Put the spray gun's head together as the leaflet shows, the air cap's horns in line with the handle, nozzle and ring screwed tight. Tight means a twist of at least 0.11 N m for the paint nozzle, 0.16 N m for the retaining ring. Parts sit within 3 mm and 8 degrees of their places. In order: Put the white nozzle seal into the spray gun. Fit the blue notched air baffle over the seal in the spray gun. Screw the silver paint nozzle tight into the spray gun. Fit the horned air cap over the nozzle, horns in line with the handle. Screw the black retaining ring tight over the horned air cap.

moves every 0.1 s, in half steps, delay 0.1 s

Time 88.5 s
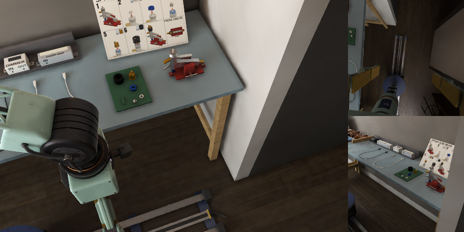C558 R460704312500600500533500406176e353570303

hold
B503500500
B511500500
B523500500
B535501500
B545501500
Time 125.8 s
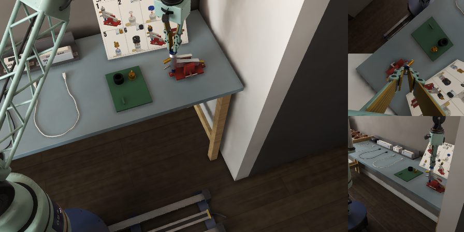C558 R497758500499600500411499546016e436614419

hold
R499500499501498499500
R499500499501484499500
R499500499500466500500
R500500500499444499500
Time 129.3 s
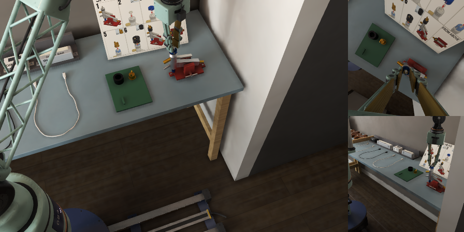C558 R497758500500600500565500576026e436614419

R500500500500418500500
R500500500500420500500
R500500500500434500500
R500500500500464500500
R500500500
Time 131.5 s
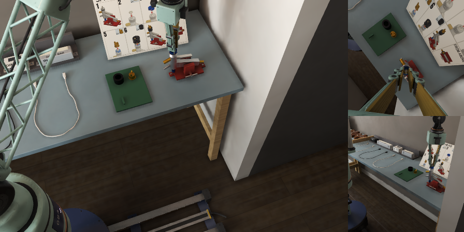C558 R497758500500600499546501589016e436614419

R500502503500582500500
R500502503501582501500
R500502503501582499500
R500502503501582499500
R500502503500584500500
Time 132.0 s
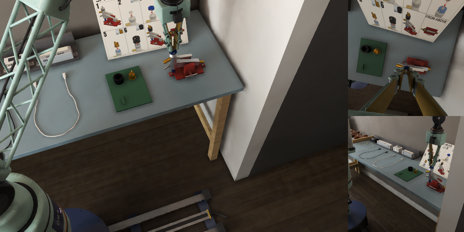C558 R497758500500600500594500534016e436614419

R501502501501582501500
R501502501500582500500
R500502503500582500500
R500502503501582499500
R501502501501582499500
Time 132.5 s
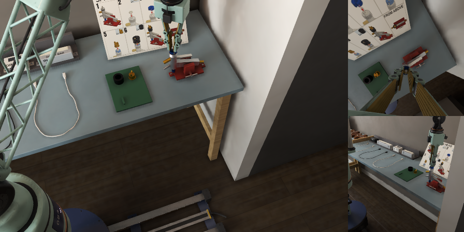C558 R497758500500600499591500460016e436614419

R501502501500582500500
R501502501500584500500
R501502501501582499500
R501502501501582499500
R501502501500582500500
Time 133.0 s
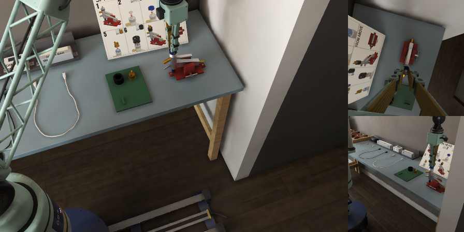C558 R497758500500600500538500408016e436614419

R501502501500582500500
R501502501501582499500
R501502501501582499500
R501502501500582500500
R501500501500582500500
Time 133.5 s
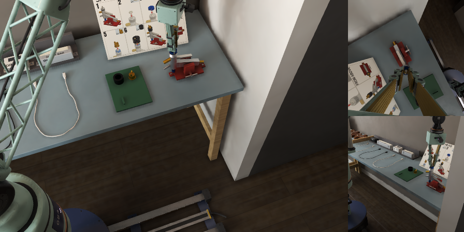C558 R497758500500600500465500407016e436614419

R501500501501582499500
R501500501501582499500
R501500501500582500500
R501500501500582500500
R501500501501582499500
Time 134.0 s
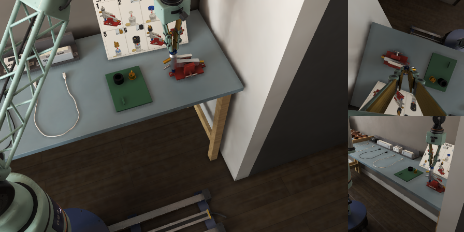C558 R497758500500600499410499457016e436614419

R501500501501582499500
R501500501500582500500
R501500501500582500500
R500500500501570499500
R500500500501538499500
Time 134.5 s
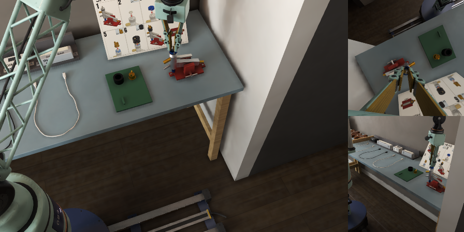C558 R497758500499600499405500530016e436615419

hold
hold
R500500500500500500510
hold
hold
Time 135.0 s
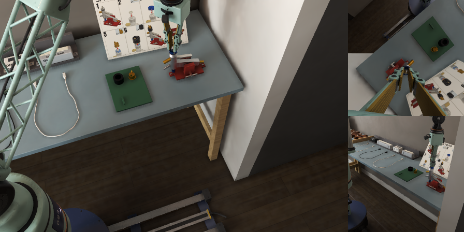C558 R497758500500600500411500546016e436614418

hold
R500500500500498500500
R500500500500472500500
R500500500500440500500
R500500500500420500500
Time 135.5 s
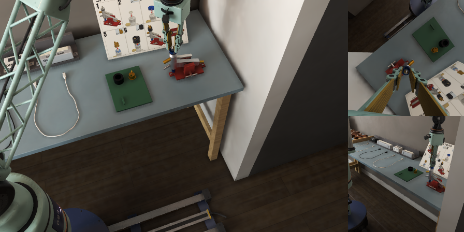C558 R497758500500600500408500539026e436614419

R500500500500416500500
R500500500500416500500
R500500500500416500500
R500500500500418500500
R500500500500418500500
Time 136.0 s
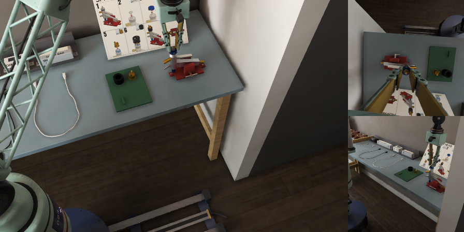C558 R497758500500600500406500465026e436614419

R500500500500416500500
R500500500500416500500
R500500500500418500500
R500500500500418500500
R500500500500416500500
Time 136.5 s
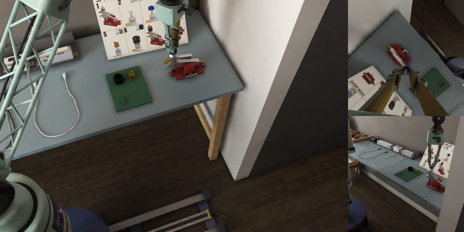C558 R497758500500600500456500410026e436614418

R500500500500416500500
R500500500500418500500
R500500500500418500500
R500500500500416500500
R500500500500416500500
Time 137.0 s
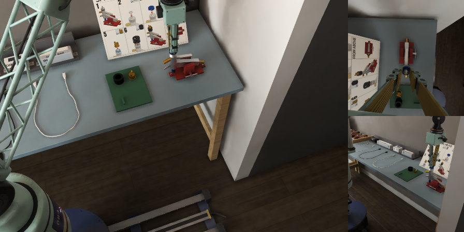C558 R497758500500600500531500405026e436614418

R500500500500418500500
R500500500500418500500
R500500500500416500500
R500500500500416500500
R500500500500418500500
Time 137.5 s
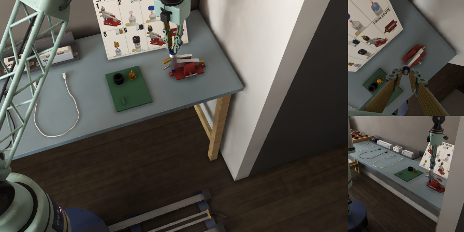C558 R497758500500600500589500454026e436614418

R500500500500418500500
R500500500500416500500
R500500500500416500500
R500502500500416500500
R500502500500418500500
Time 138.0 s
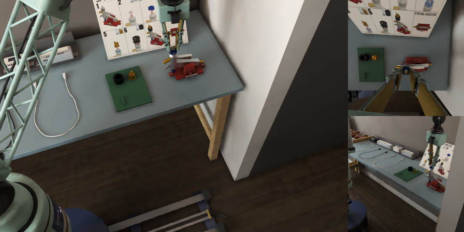C558 R497758500499600500596501529026e436614419

R500500500501418499500
R500498500501418499500
R500498500500416500500
R501500501500416500500
R500502500500418500500
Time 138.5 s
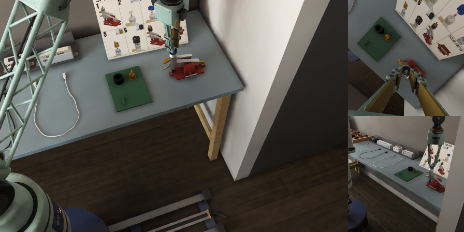C558 R497758500500600500549500587026e436614418

R500500500500420500500
R500500500500444500500
R500500500500476500500
hold
hold
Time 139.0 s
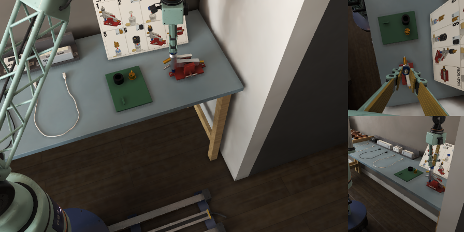C558 R497758500500600500495500600026e436614419

R500500500500502500483
hold
hold
hold
hold
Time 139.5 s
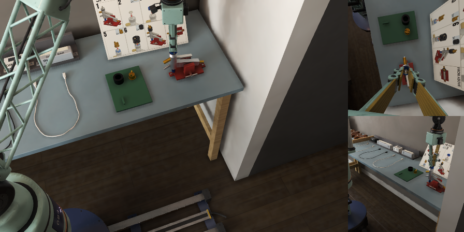C558 R497758500500600500495500600017e436614419

hold
R500500500500506500500
R500502500500522500500
R499502501500540500500
R500502503500562500500
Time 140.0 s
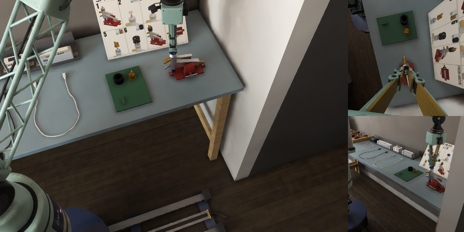C558 R497758500500600500502500600016e436614419

R500502503500576500500
R501502501500582500500
R500502503500582500500
R500502503500582500500
R500502503500582500500
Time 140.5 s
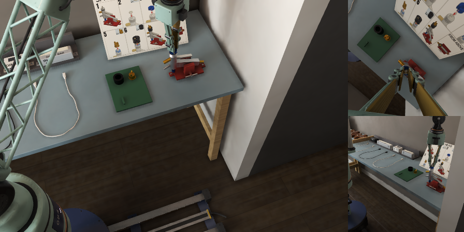C558 R497758500500600500563500577016e436614419

R500502503500582500500
R500502503500584500500
R500502503500584500500
R500502503500582500500
R500502503500582500500
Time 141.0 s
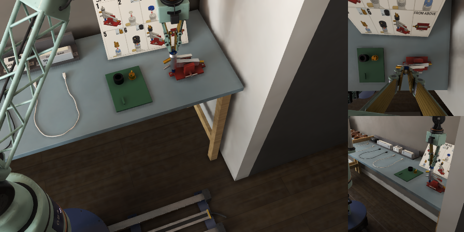C558 R497758500500600500599500512016e436614419

R500502503500582500500
R500502503500582500500
R501502501500582500500
R501502501500584500500
R501502501500582500500
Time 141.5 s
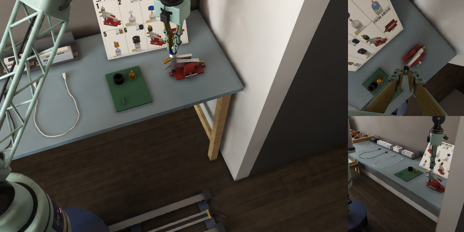C558 R497758500500600500581500441016e436614419

R501502501500582500500
R501502501500582500500
R501500501500582500500
R501500501500582500500
R501500501500584500500
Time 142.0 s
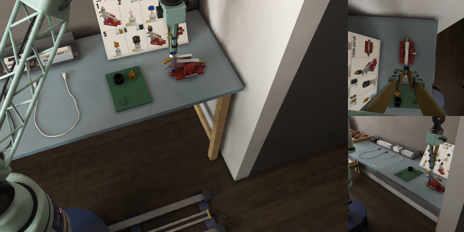C558 R497758500500600500519500402016e436614419

R501500501500582500500
R501500501500582500500
R501500501500582500500
R501500501500582500500
R501500501500582500500
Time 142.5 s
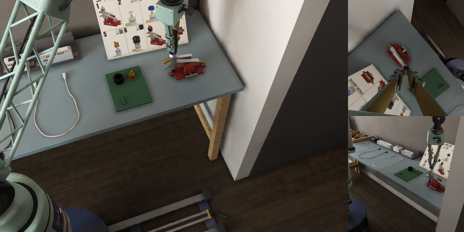C558 R497758500500600500446500416016e436614419

R501500501499584499500
R501500501499584499500
R501500501500582500500
R503500500503580500500
R501500501501582499500
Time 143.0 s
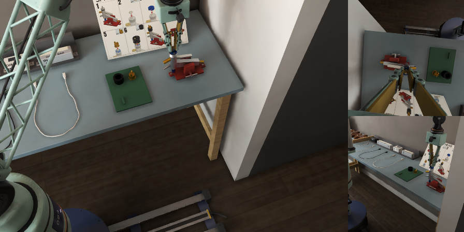C558 R497758500500600499403500476016e436615419

R501500501500582500500
R500500500500580500500
R500500500501558499500
R500500500501526499500
R500500500500506500500
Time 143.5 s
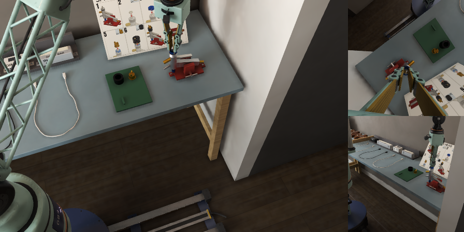C558 R497759500500600500410500544016e436614419

hold
R500500500500500500510
hold
hold
hold
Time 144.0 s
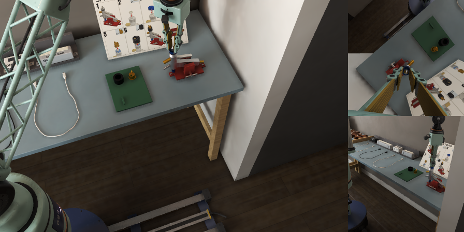C558 R497758500500600500411500546026e436614419

R500500500500498500500
R500500500500474500500
R500500500500442500500
R500500500500422500500
R500500500500418500500
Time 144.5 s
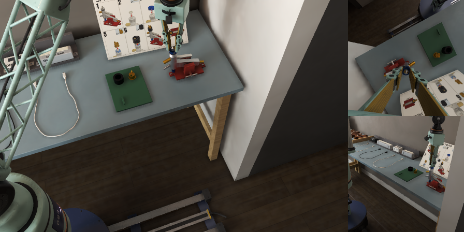C558 R497758500500600500402500520026e436614419

R500500500500416500500
R500500500500416500500
R500500500500416500500
R500500500500418500500
R500500500500418500500
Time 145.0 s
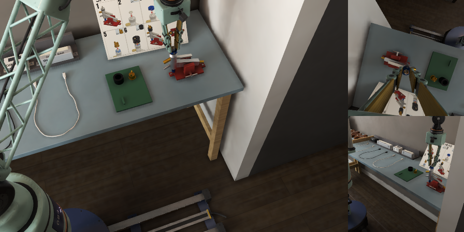C558 R497758500500600500416500446026e436614418

R500500500500416500500
R500500500499416499500
R500500500499416499500
R500500500500418500500
R500500500500418500500
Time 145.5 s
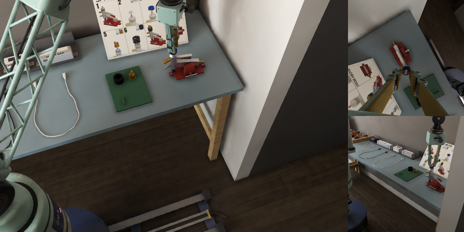C558 R497758500500600500477500403026e436614419

R500500500500418500500
R500500500500416500500
R501500499500416500500
R500500500500416500500
R499500501500418500500
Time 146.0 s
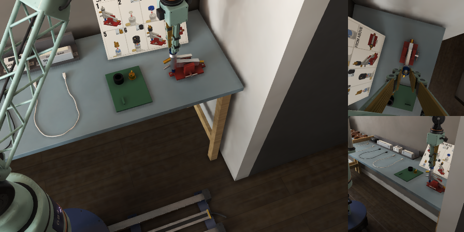C558 R497758500500600500551500414026e436614418

R500500500500418500500
R500500500500416500500
R500500500500416500500
R500500500500418500500
R500500500499418499500
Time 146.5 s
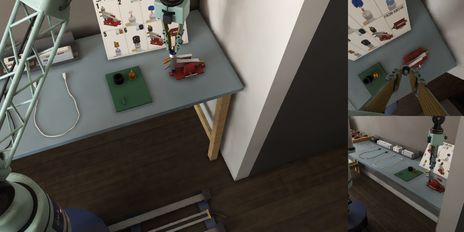C558 R497758500500600500597500474026e436614418

R500500500499418499500
R500500500500416500500
R500500500500416500500
R500500500500416500500
R499500501500418500500
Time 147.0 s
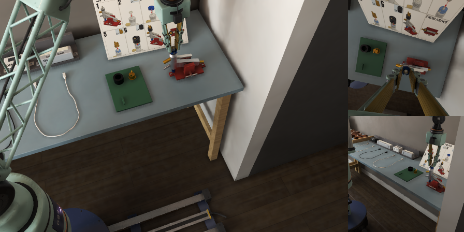C558 R497758500500600500587500549026e436614419

R503500500500418500500
R500500500500416500500
R500500500500416500500
R500500500500418500500
R500500500500418500500
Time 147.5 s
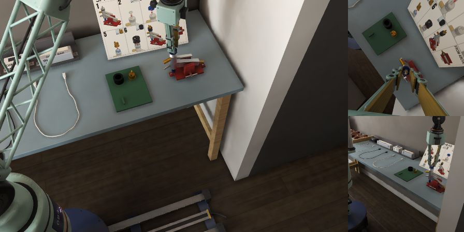C558 R497758500500600500529500596026e436614419

R500502500500442500500
R500500500500474500500
hold
hold
R500500500500502500483
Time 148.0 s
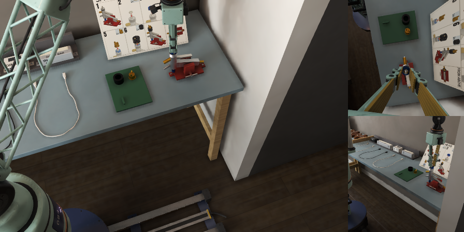C558 R497758500500600500495500600026e436614419

hold
hold
hold
hold
R500500500500512500500
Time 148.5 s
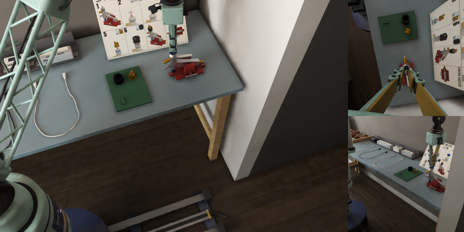C558 R497758500500600500496500600016e436614419

R499502501500528500500
R499502501500550500500
R499502501500568500500
R500502500500580500500
R500502503500584500500
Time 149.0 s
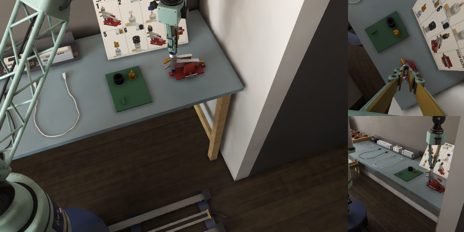C558 R497759500500600500536500593016e436614419

R500502503500582500500
R500502503500582500500
R500502503500582500500
R500502503501582499500
R500502503501582499500
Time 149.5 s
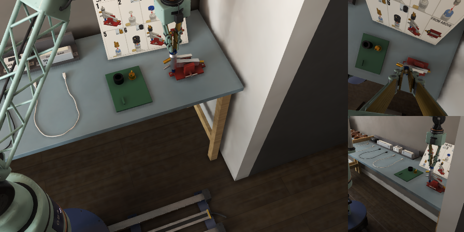C558 R497759500500600500590500543016e436614419

R500502503500582500500
R500502503500582500500
R500502503500584500500
R500502503501582499500
R500502503501582499500
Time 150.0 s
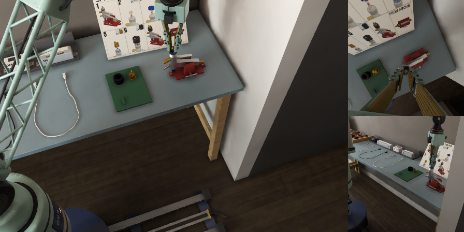C558 R497759500500600499595500469016e436615419

R503502503501582499500
R503502503501582501500
R503502503500582500500
R503502503501582499500
R501500501501582499500
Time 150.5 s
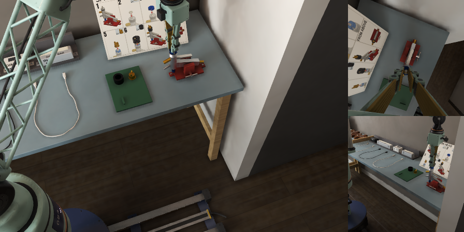C558 R497759500500600499548499412016e436615419

R501500501501582499500
R501500501500584500500
R501500501500582500500
R501500501500582500500
R501500501501582499500
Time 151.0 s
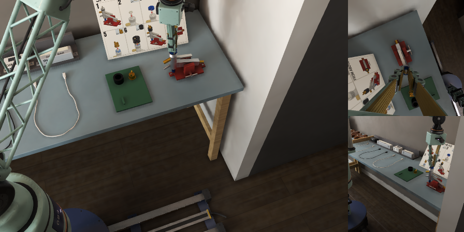C558 R497759500500600500475500403016e436614419

R503500500501582499500
R503500500500582500500
R503500500500582500500
R501500501500582500500
R501500501500582500500
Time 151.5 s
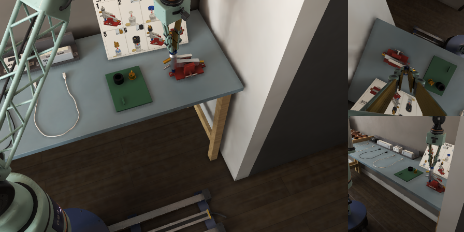C558 R497759500500600500415500447016e436614419

R501500501500582500500
R503500500500582500500
R501500499500582500500
R500500500500582500500
R500500500500574500500
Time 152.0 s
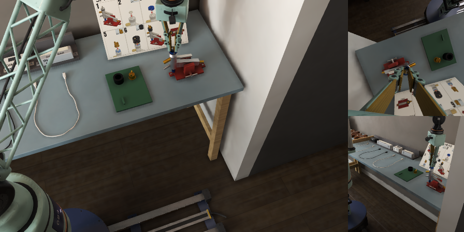C558 R497759500499600500402499520016e436615419

R500500500499544499500
hold
R500500500500502500500
hold
hold
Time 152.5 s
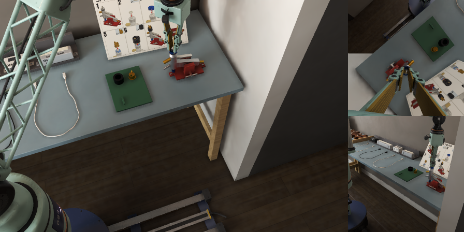C558 R497759500500600500411500546016e436615419

R500500500500500500510
hold
hold
hold
R500500500500492500500
R500500500500462500500
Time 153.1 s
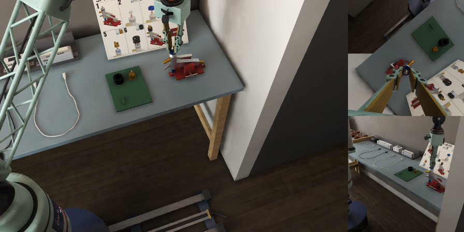C558 R497759500500600500411500546026e436615419

R500500500500432500500
R500500500500418500500
R500500500500416500500
R500500500500416500500
R500500500500416500500
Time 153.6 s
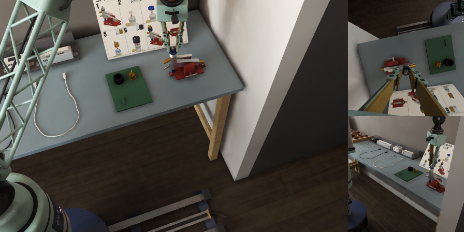C558 R497759500500600500400500491026e436615419

R500500500500416500500
R500500500500418500500
R500500500500418500500
R500500500500418500500
R500500500500416500500
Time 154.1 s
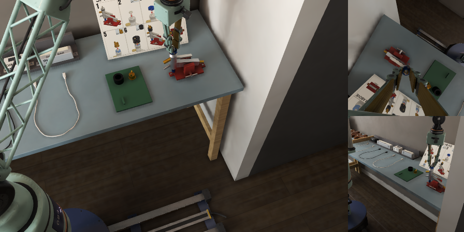C558 R497759500500600500435500424026e436614419

R500500500500416500500
R500500500500418500500
R500500500500418500500
R500500500500416500500
R500500500500416500500
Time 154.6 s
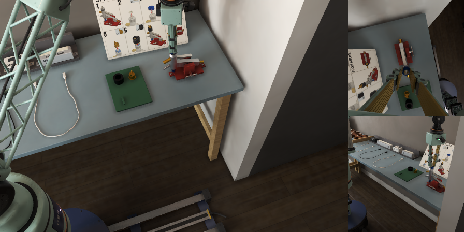C558 R497759500500600500506500400026e436614419

R500500500500416500500
R500500500500418500500
R500500500500418500500
R500500500500416500500
R500500500500416500500
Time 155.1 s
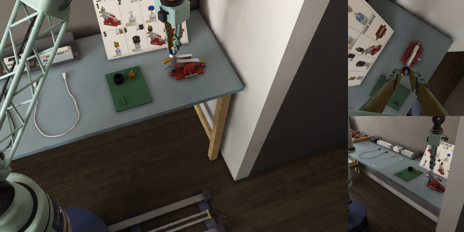C558 R497759500500600500574500432026e436614419

R500500500500418500500
R500500500500418500500
R500500500500416500500
R500500500499416499500
R500500500499418499500
